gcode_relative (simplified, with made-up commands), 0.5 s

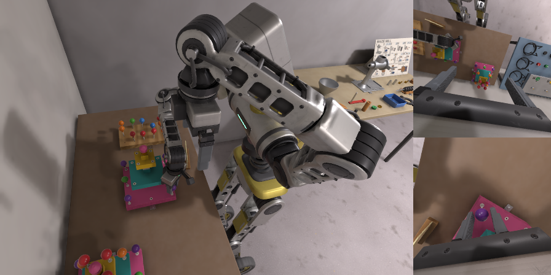R 352 -25 83, 8 -1 -100, 70 71 5, 36. L 345 209 606, 0 0 -100, 0 100 0, 110. Base. Camera 451 529 962, -27 -65 -71, -95 29 9

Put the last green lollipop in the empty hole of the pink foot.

T1 G91 G1 X1.0 Y-22.7 Z69.6
